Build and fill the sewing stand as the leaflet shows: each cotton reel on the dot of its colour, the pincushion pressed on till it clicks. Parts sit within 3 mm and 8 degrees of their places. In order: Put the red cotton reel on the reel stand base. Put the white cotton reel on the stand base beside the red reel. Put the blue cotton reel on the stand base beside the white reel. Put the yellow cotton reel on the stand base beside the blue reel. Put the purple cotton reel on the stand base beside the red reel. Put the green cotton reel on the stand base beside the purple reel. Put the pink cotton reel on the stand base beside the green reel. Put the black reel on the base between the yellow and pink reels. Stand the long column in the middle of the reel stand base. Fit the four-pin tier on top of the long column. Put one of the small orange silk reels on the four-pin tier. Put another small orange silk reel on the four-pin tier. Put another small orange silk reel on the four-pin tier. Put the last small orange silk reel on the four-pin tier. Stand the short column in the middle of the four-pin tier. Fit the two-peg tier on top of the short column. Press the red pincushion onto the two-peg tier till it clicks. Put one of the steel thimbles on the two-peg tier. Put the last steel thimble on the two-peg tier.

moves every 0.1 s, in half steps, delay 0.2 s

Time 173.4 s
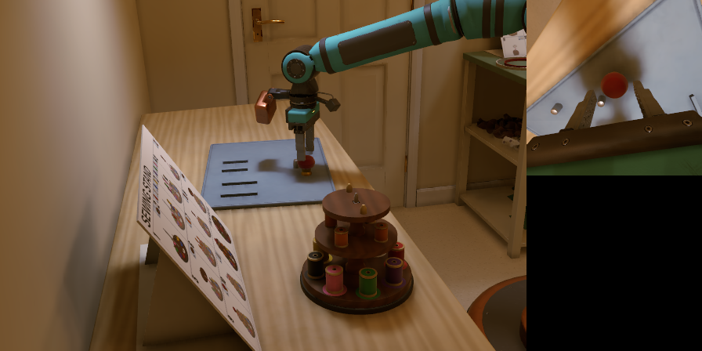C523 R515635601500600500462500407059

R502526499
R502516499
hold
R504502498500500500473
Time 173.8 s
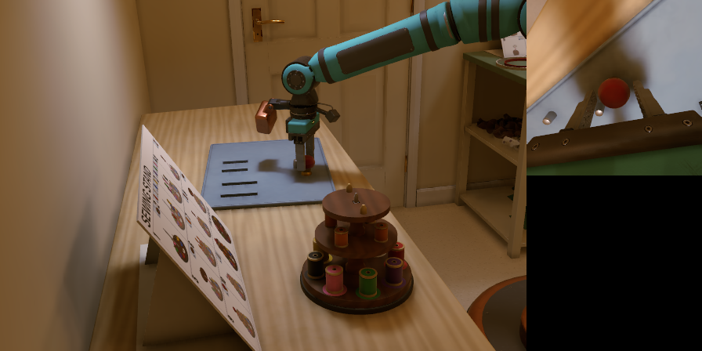C523 R514641601500600500461500408059

hold
hold
hold
R502494499
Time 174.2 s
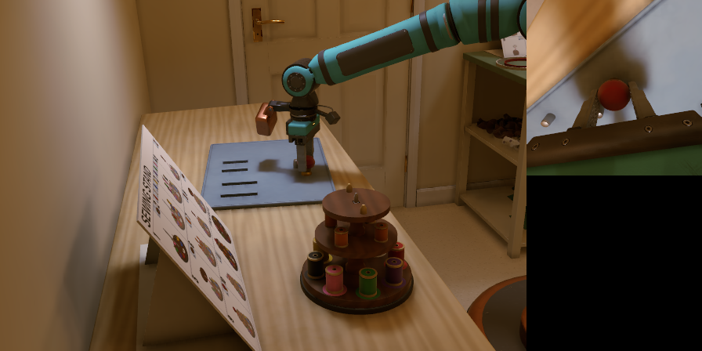C523 R514642601500600500461500408044

R503478496
R503458485
R508438455
R510428425
R514428398500502500500
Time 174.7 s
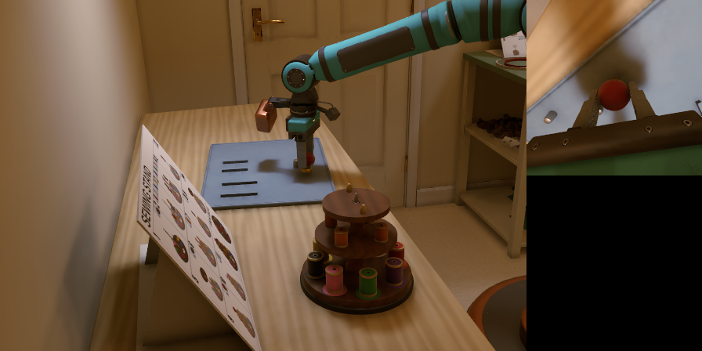C523 R515639599500600500461500408044

R515432388500504500500
R516438381
R517442378498504501500
R516444376497504499500
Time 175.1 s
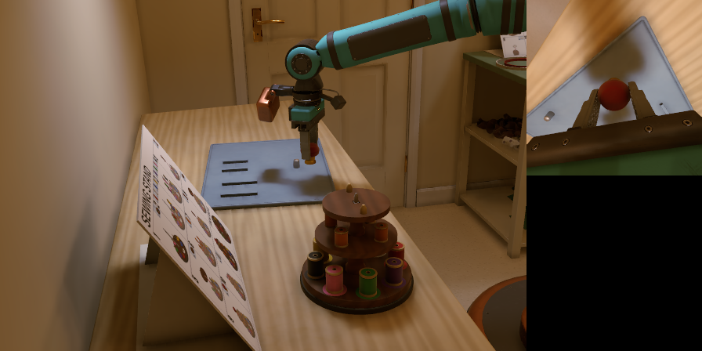C523 R517627582500600501460501408044

R516446376497506499500
R515448374
R517450373498504501500
R518452373498504501500
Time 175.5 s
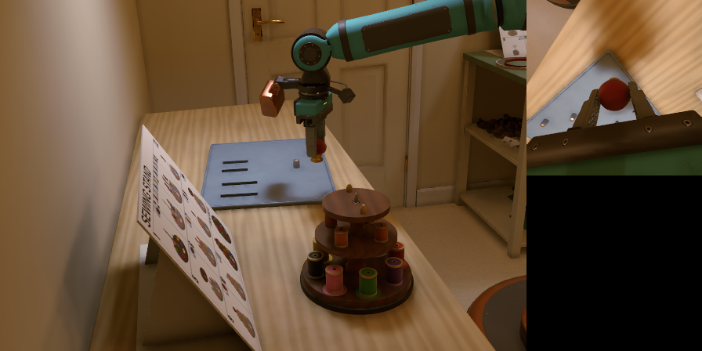C523 R519617561500600501457501410044

R518452373498504501500
R517454373500504500500
R516456372499504498500
R516456372499504498500
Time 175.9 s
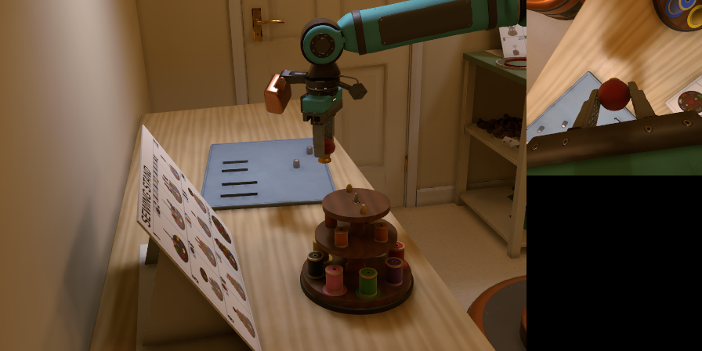C523 R522610539500600500455500411044

R517458371497504499500
R517460371498504501500
R516462369498504501500
R516466369498506501500
